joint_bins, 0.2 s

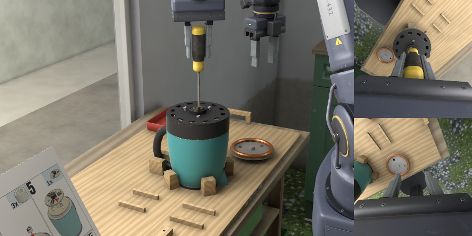R joints -38 22 -53 102 -3 60 15, 427 -290 253, 0 0 -100, -43 -90 0, 50. L joints -54 39 -37 74 4 82 145, 471 19 346, -1 1 -100, 83 55 0, 29. Torso joints 580. Base. Camera -36 1041 652, 45 -81 -38, -88 -48 -2

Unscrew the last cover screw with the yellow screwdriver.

128 128 128 128 128 128 128 116 137 123 147 129 115 127 58 0 128 128 128 128
